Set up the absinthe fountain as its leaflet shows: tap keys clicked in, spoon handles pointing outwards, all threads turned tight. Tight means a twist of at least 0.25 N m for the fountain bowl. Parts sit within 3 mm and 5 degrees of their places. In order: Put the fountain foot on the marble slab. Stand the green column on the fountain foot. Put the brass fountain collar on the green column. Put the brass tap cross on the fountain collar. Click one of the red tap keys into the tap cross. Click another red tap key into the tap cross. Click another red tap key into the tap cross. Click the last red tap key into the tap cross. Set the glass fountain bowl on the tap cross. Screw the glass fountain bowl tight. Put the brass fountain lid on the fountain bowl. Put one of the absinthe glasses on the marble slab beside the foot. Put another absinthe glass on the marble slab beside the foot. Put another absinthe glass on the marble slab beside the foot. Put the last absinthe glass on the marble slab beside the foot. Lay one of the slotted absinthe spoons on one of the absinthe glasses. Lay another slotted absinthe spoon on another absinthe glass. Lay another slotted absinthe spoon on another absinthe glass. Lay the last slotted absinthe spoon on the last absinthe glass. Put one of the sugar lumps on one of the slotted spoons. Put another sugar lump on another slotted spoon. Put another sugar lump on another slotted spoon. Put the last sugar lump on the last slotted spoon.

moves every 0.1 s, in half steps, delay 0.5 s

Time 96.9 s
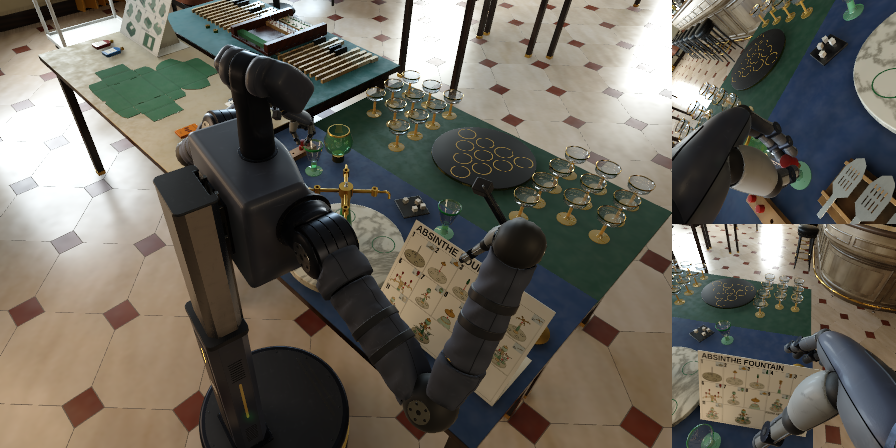C543 R573662412472587541583500555096t515488623i521606624m504606625r487607622l472604602e542689347 L474738601500600503401500489009t516465625i524443625m507440625r490457556l478458551e392714554

L536454387498556500500
L536454387500558498500
L536454387500558498500e574486548
L538456387498556498500e599500542
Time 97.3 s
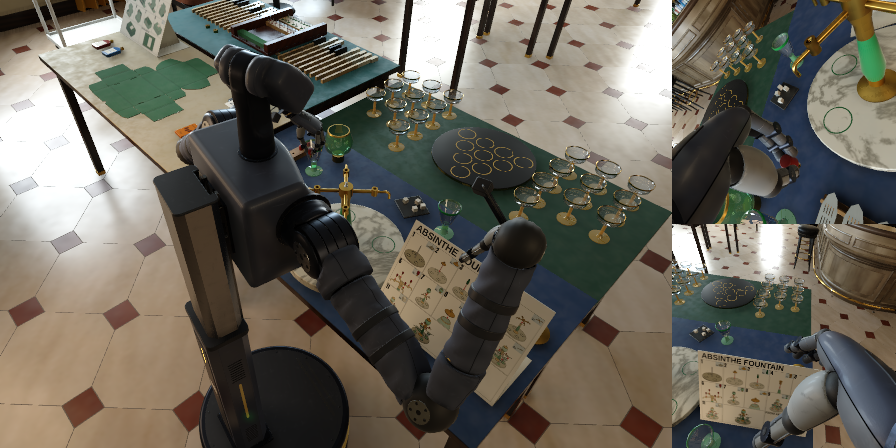C543 R573662412472587541583500555096t515488623i521606624m504606625r487607622l472604602e542689347 L481730580500600503402499519009t516465625i524443625m507440625r490457556l478458551e393713556

L540462387498554498500e620512531
L544472387498552498500e638522515
L550480386500548498500e651526498
L552490388500544500500e647520486
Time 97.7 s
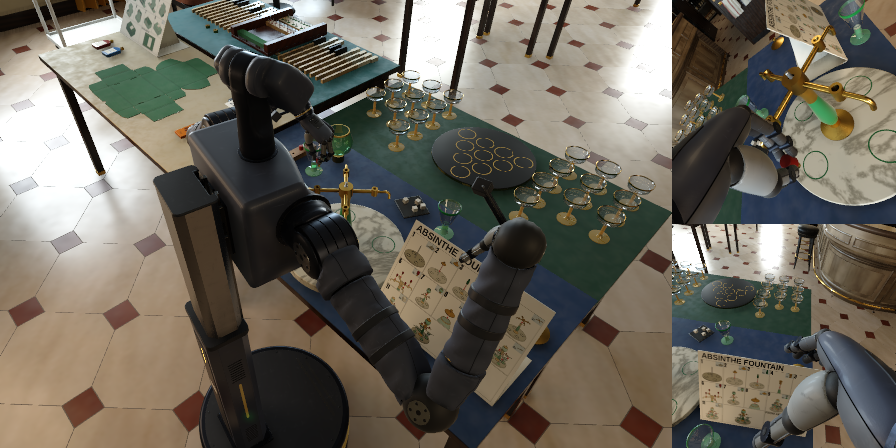C543 R573662412472587541583500555096t515488623i521606624m504606625r487607622l472604602e542689347 L489720555501600504418499557009t516465625i524443625m507440625r490457556l478458551e401707566

L551498396500540500500e625500488
L538510420498530498500e583498487
L521526455498516498500
L508528483498506498500
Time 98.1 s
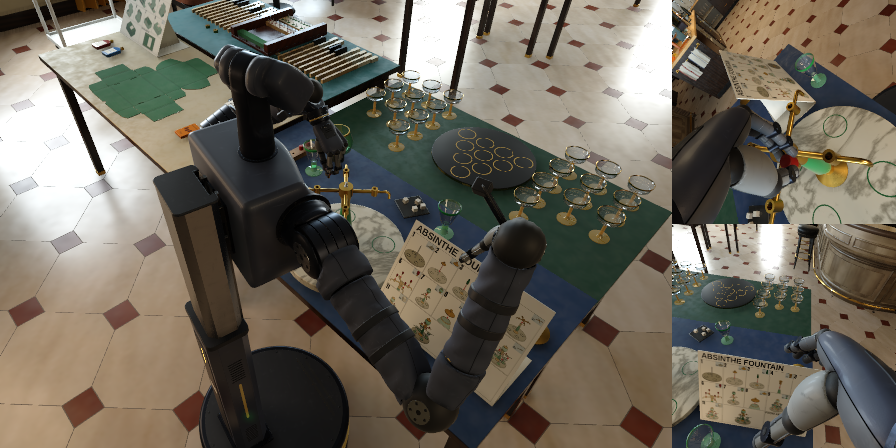C543 R573662412472587541583500555096t515488623i521606624m504606625r487607622l472604602e542689347 L497712531503600503446499584009t516465625i524443625m507440625r490457556l478458551e425710572

Lt501487496i498506498
Lt501489497m499507497
Li498505499
L500500500i499505498
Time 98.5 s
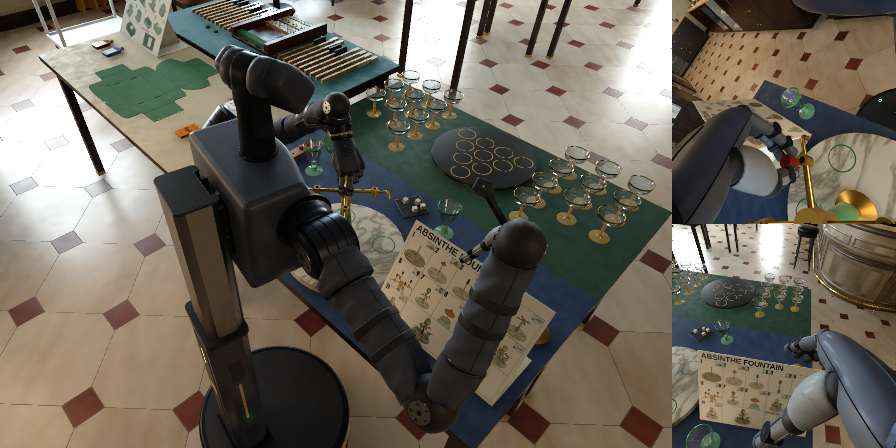C543 R574662412472587541583500555096t515488623i521606624m504606625r487607622l472604602e542689347 L507712509503600503473498596009t516465625i524443625m507440625r490457556l478458551e452711570

L500504500
L500510502500500502500
L502516502
L502516502
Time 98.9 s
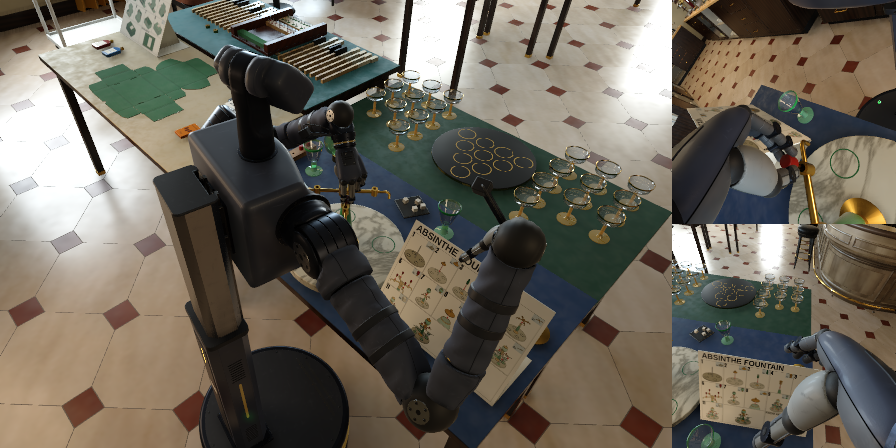C543 R573662412472587541583500555096t515488623i521606624m504606625r487607622l472604602e542689347 L508716507504600502476499597009t516466625i524443626m506440625r490457556l478458551e452713568

L500512500
L500506500
hold
hold
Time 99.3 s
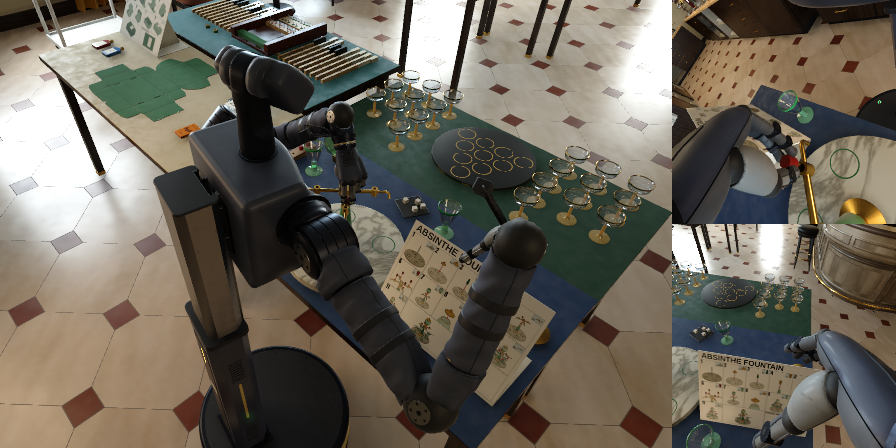C543 R573662412472587542583500555096t515488623i521606624m504606625r487607622l472604602e542689347 L508717507503600502476499597009t516466625i524443625m506440625r490457556l478458551e452713568

L500508500t500487496i498506498
L500516500t500484495i498507498m500508496
L500520500
L500520500
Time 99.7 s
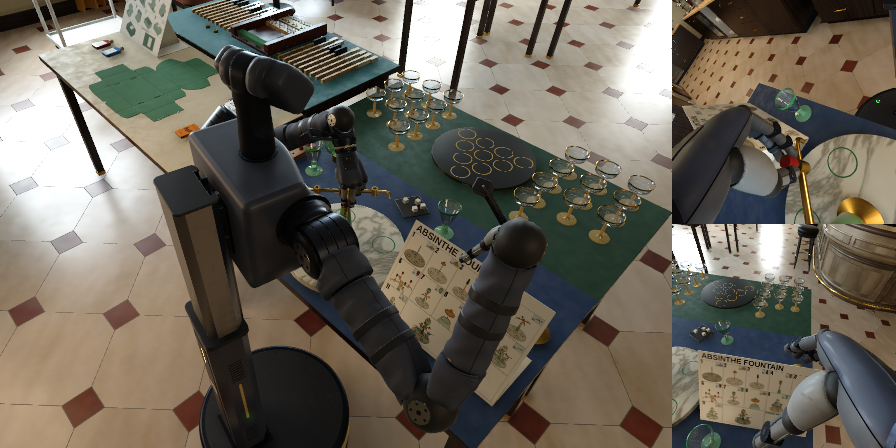C543 R573662412472587542583500555096t515488623i521606624m504606625r487607622l472604602e542689347 L508719508503600502476499597009t516466625i524443625m506441625r490457556l478458551e450714568

L500520500
L500524500t501482493i498508497m500509496
Lt501479492i498509497m500510496
Lt501477491
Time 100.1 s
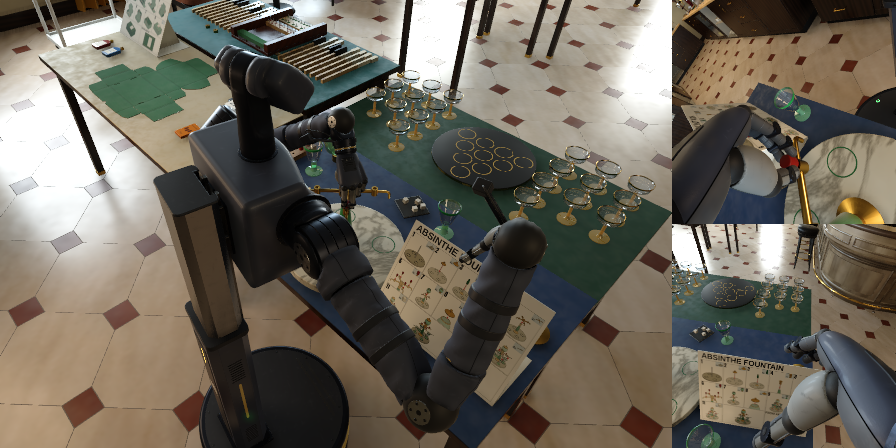C543 R573662412472587542583500555096t515488623i521606624m504606625r487607622l472604602e542689347 L508721508503600502476499597009t516466625i524443625m506441625r490457556l478458551e449715567

L502502502
L502494502m499510496
L502486502
L500480500t500481493i499507497m499510496
